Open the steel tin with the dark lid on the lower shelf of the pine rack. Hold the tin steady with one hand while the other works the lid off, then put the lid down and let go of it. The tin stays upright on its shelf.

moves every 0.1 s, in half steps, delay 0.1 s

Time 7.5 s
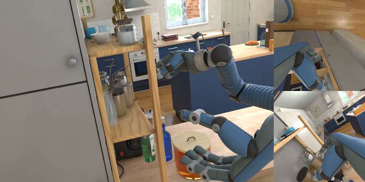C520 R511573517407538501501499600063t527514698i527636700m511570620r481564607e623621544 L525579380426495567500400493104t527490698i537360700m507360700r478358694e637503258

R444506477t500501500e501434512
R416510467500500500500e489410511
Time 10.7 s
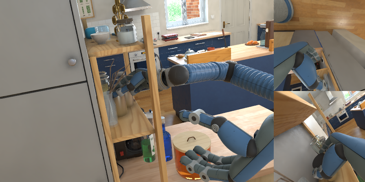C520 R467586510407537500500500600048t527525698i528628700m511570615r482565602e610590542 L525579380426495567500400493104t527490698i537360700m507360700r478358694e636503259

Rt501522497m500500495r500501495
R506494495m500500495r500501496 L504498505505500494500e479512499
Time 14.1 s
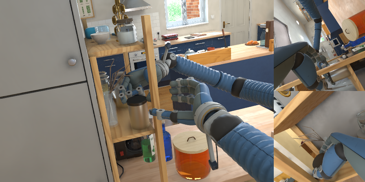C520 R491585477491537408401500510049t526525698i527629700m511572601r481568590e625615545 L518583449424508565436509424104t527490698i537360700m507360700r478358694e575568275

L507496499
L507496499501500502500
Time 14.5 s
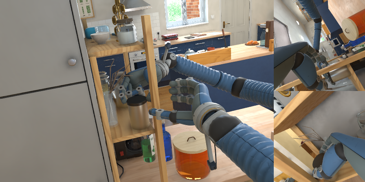C520 R491585477490537408401500510049t527525698i527628700m511572601r481568590e625615545 L518583449424507565435509424104t527490698i537360700m507360700r478358694e575570276

hold
hold
hold
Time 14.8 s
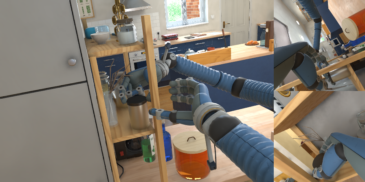C520 R491585477490537408401500510049t527525698i527628700m511572601r481568590e625615545 L517583450424507565435509424104t527490698i537360700m507360700r478358694e575570276

L504494495
hold
hold
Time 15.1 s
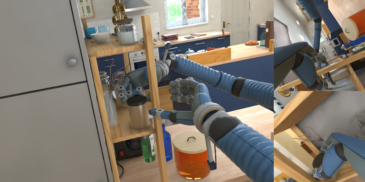C520 R491585477490537408401500510049t527525698i527628700m511572601r481568590e625615545 L517583449424507565436509424104t527490698i537360700m507360700r478358694e575570276

hold
Rt501519498i502480498
Rt500509499i501491499
Rt500499500i500501500
Rt500498500i500502500
Rt500498500i500503500
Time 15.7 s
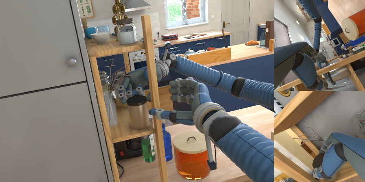C520 R491586477491537408401500510050t527525698i527629700m511572601r481568590e625615545 L517583449424507565435509424104t527490698i537360700m507360700r478358694e575570275

Rt500497500i500504500
Rt500491500i500506500m500498506r500498505 L504496499
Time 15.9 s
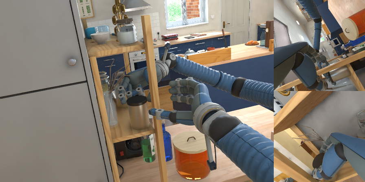C520 R490586477491537408401501510053t527523698i527630700m511572601r481568590e625615545 L517583449424507565435509424104t527490698i537360700m507360700r478358694e575570275

Ri500502500m500499509r500498508
R506496498t499495500i499500500m500500509r500498509
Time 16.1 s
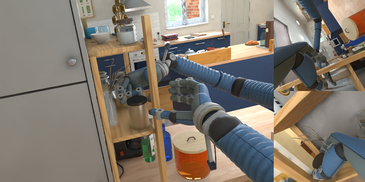C520 R490586477491537408401501510058t527519698i527634700m511571602r481568591e625615545 L517583449424507565436509424104t527490698i537360700m507360700r478358694e575570275

Rm500500510r500499509
Rt500501500m500499508r500499508
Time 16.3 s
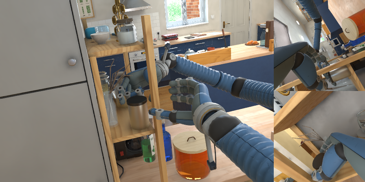C520 R490586477491537408401501510063t527514698i527635700m511571610r482566598e625615545 L517583449424507565435509424104t527490698i537360700m507360700r478358694e575570276

R503512498t500501500m500499507r500499505
R502532496
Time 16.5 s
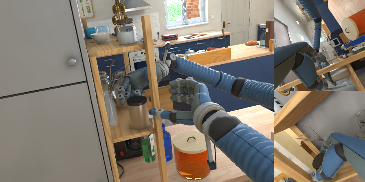C520 R491586477491537408401501511062t526514698i526634700m511570615r482565602e625615545 L517583449424507565435509424104t527490698i537360700m507360700r478358694e575570276

R500552497r500500501
R500560497500498500500
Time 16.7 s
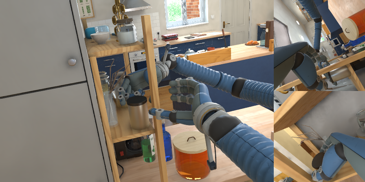C520 R490588477491538408401501510061t526515698i526634700m511570619r482565606e626616545 L517583449424507565435509424104t527490698i537360700m507360700r478358694e575570276

R502560499
R503554498
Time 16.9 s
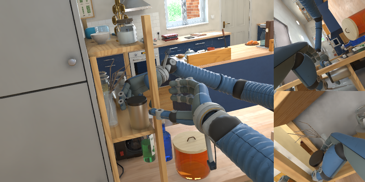C520 R490594477491538408401501510061t526515698i526634700m511570619r482565606e627618545 L517583449424507565435509424104t527490698i537360700m507360700r478358694e575570276

R503538498
hold
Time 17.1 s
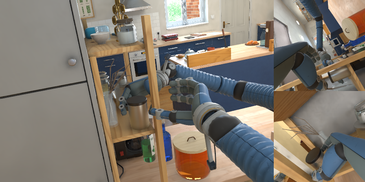C520 R490599477492538408400501509061t526515698i526634700m511570619r482565606e628620545 L517583449424507565435509424104t527490698i537360700m507360700r478358694e575570276

R503502498
hold
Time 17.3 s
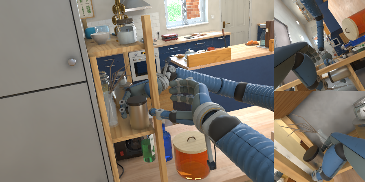C520 R490602477491537408400501509061t526515698i526634700m511570619r482565606e629622545 L517583449424507565435509424104t527490698i537360700m507360700r478358694e575570276

hold
Rt500505500i500495500 L484498515i500501500r500503500
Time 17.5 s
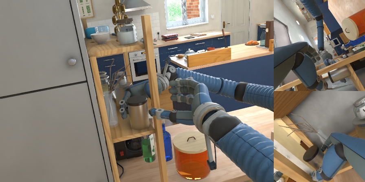C520 R490602477491537408400501510061t526515698i526634700m511570619r482565606e629621545 L517583449424507565435509424104t527490698i537360700m507360700r478358694e575570276

L464500535t500496500i500503500m500501500
Rt500505500i500495500 L446502552t500498500i500502500m500502500
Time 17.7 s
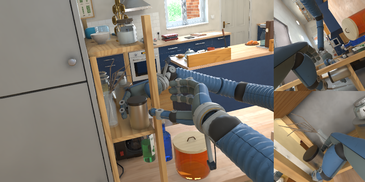C520 R490602477491538408400501510060t526516698i526633700m511570619r482565606e629621545 L517583450424507565435509424104t527490698i537360700m507360700r478359694e575570276

Rt500504500i500495500 L442504555t500496500i500502500
Rt500504500i500495500 L443504554t499500500i501500500
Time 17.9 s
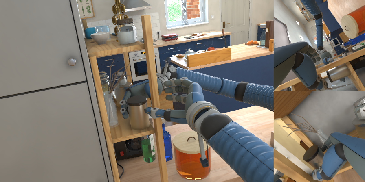C520 R490602477491538408400501510054t526519698i526629700m511570619r482565606e629621545 L512583454425507565435509424101t527488698i537362700m507361700r478361694e573575282

Rt500504500i500495500 L444502551t500501500i500499500e484576593
Rt500499500i500495500 L447500549i500499500e491570590
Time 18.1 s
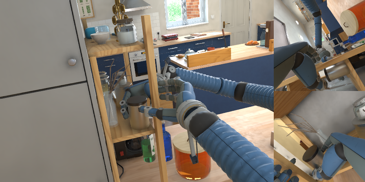C520 R489603477491538408400501510051t527521698i526626700m511570619r482565606e629621545 L506584460425508565435509424099t527487698i537363700m507361700r478361694e571581288

Ri500495500 L452500545t500501500e496564589
R506496498t500504500 L461500538e500556578
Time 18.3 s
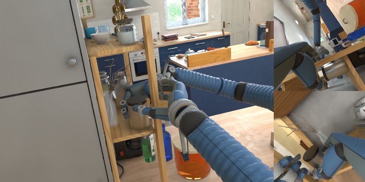C520 R490602477491538408400501510048t526522698i526624700m511570619r482565606e629621545 L501585464425508566435509424101t527488698i537362700m507362700r478361694e570586295

Rt501516499i502487499m500500496r500500496 L469500529e501546570
Rt501525497i503479496m500499495r500500495 L474498522e503538563
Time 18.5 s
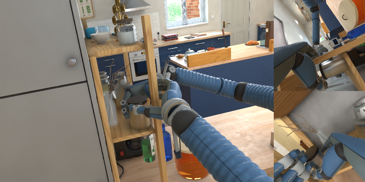C520 R490602477491538408400501510049t526521698i526622700m511570619r482565606e629621545 L497585468425508566435509425101t527488698i537362700m507362700r478361694e570590301

R505496496t501526496i503476495m500499495r500500495 L479500519e505536559
Rt502528496i504473495m500500495r500500495 L487498513e506528546
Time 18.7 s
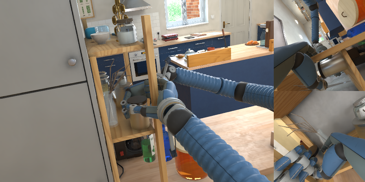C520 R490602477491538408400501510045t526524698i527621700m511570616r482565603e629621545 L494585471425507566435509425101t526488698i537362700m507362700r478361694e570593305

Rm500500495r500501495 Le505518532
Ri503473495m500500495r500501496 L502492499
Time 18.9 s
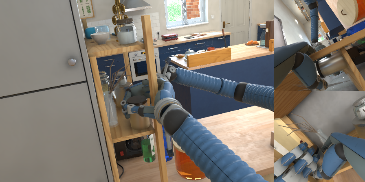C520 R490602477491538408400501510044t527524698i527621699m511569614r482565601e629622545 L492586472425507566435509424101t526488698i537362700m507362700r478361694e570595308

Rm500500495r500501496
Rm500500495r500501496
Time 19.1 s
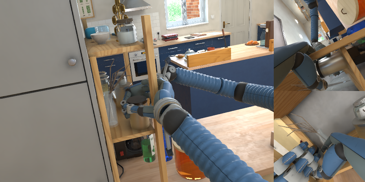C520 R490602477491538408400501510044t527524698i527620699m511569609r482566597e629621545 L491586473425507565435509424101t526488698i537362700m507362700r478361694e570595309

Rm500500495r500501496 Lt500496500i500504500m500504500r500504500
Lt500489500i500512500m500512500r500512500
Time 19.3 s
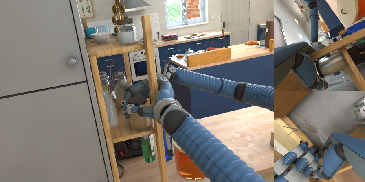C520 R490602477491538408400501510045t527524698i526620699m511569606r481566594e629622545 L491586473424507565435509424101t526488698i537362700m507362700r478361694e570595309

Rm500502497r500502497 Lt500489500i500512500m500512500r500512500
Lt500490500i500512500m500512500r500512500
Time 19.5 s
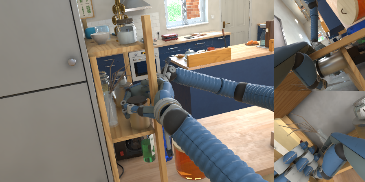C520 R490602477491538408400501510045t527524698i526620699m511569603r481567592e629622545 L491586473424507565435509424091t527484698i537367700m507367700r478367694e570595309

Lt500491500i500499500m500511500r500510500
Lt500503500m500505500r500505500
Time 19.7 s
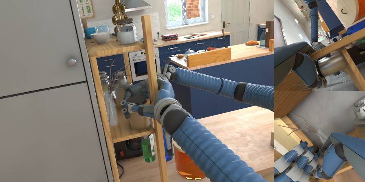C520 R490602477491538408400501510045t527524698i526620699m511571602r481569590e629622545 L492586473424507565435509424078t527477698i537372700m507375700r478375694e570595309

Lt500502500i500501500m500499500r500502500
Lt500494499i500509499m500500499
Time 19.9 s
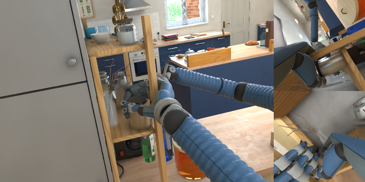C520 R490602477491538408400501510046t527524698i526620699m511571601r481569590e629622545 L491586473424507565436509424075t526476698i537369700m507381700r478380694e570595309

Lt501481498i500513499m500504499
Lt502474496i499516498m500507498
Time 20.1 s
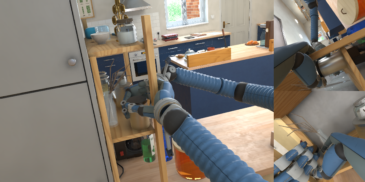C520 R490602477491538408400501510046t527524698i526620699m511571601r481569590e629622545 L491586473424507565435509424076t526477698i537371700m507380699r478380694e570595309

Lt502477497m500505499
Lt502475496i499520498m500506499r500504500
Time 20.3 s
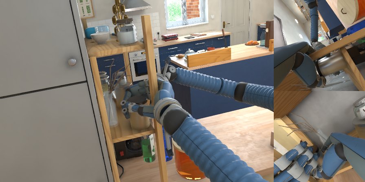C520 R490602477491538408400501510046t527524698i526620699m511571601r481569590e629622545 L491586473424507565436509424071t526474698i537371700m507384698r478380694e570595309

hold
Li500521498
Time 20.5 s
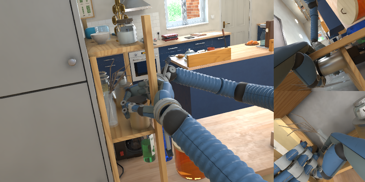C520 R490602477491538408400501510046t527524698i526620699m511571601r481569590e629622545 L491586473424507565436509424068t526473698i537371700m507387698r478381694e570595309

hold
hold
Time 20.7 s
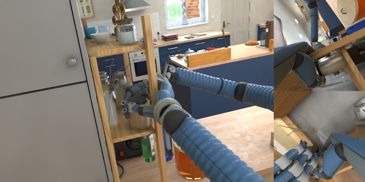C520 R490602477491538408400501510046t527524698i526620699m511571601r481569590e629622545 L491586473424507565435509424067t526473698i538371700m507390697r478384694e570595309

hold
L505488496
L505482496
L506476498
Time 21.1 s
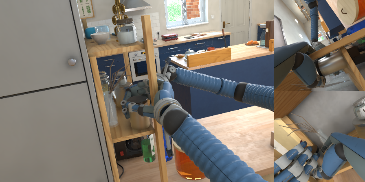C520 R490602477491538408400501510046t527524698i526620699m511571601r481569590e629622545 L491586473424507565435509424067t526473698i538371700m507390697r478384694e570595309

L506472498t502478497
L505468496
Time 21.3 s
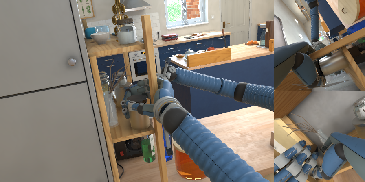C520 R490602477491538408400501510046t527524698i526620699m511571601r481569590e629622545 L491584473424507565435509424066t525472698i538371700m507390697r478384694e570594309

L505464496
L505470496
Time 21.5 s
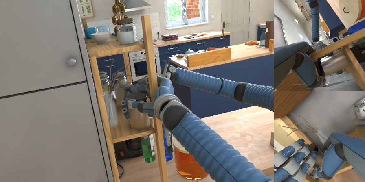C520 R490602477491538408400501510046t527524698i526620699m511571601r481569590e629622545 L492582473424507565435509424067t525473698i538371700m507390697r478384694e570592309

L503482498t504479497i498520498m500499501
L503492498
